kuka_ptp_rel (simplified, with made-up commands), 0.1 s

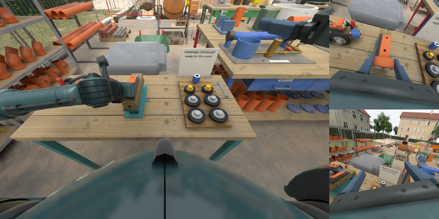R joints 19 72 22 139 -113 55 12, 432 -275 1252, 93 35 -7, 36 -86 36, 110. L joints 76 51 -81 136 29 -88 -98, 473 161 998, 80 0 -60, 0 -100 0, 53. Torso joints 372. Base. Head 0 50. Camera 106 1 1295, 64 0 -77, 0 -100 0

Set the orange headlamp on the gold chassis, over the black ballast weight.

L: PTP_REL {A1 -0.51, A2 0.21, A3 -0.36, A4 -0.06, A5 -0.76, A6 0.44, A7 0.15}
L: GRIP(45.8)
